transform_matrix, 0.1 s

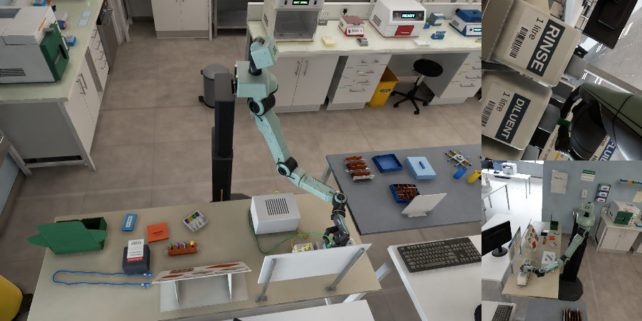R 395 -621 177, -79 -59 -18, 58 -81 10, 3, tips 18 40 128, 27 70 131, 8 54 76, -13 52 67. Base. Camera -167 -1271 1571, 9 65 -75, 100 -6 6
matrix: 0.200 0.578 -0.791 0.395 0.023 -0.810 -0.586 -0.621 -0.980 0.099 -0.175 0.177; gripper: 0.003; thumb: 0.018 0.040 0.128; index: 0.027 0.070 0.131; middle: 0.008 0.054 0.076; ring: -0.013 0.052 0.067
base: 0.000 0.000 0.000

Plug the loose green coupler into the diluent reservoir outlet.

matrix: 0.197 0.577 -0.793 0.394 0.023 -0.811 -0.585 -0.622 -0.980 0.098 -0.173 0.177; gripper: 0.006; thumb: 0.018 0.036 0.127; index: 0.027 0.076 0.130; middle: 0.008 0.054 0.077; ring: -0.013 0.052 0.069
base: 0.000 0.000 -0.001
